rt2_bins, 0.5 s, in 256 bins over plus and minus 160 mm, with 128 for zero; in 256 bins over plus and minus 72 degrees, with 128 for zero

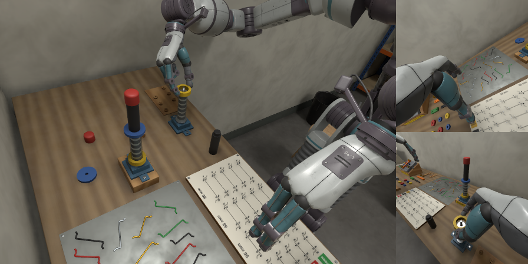R 492 -365 171, -17 47 -86, 94 33 0, 27, tips 22 24 153, 22 88 155, 9 56 79. L 584 143 256, 0 0 -100, -100 0 0, 119, tips 21 13 152, 30 -130 154, 6 -130 154. Base. Camera 874 216 644, -46 -56 -69, -83 55 11

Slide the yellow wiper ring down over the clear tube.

0 128 127 121 128 128 128 229 128 128 128 128 128 128 128 128 128 128 128 128 128 128 128 0 128 128 128 128 128 128 128 128 128 128 128 128
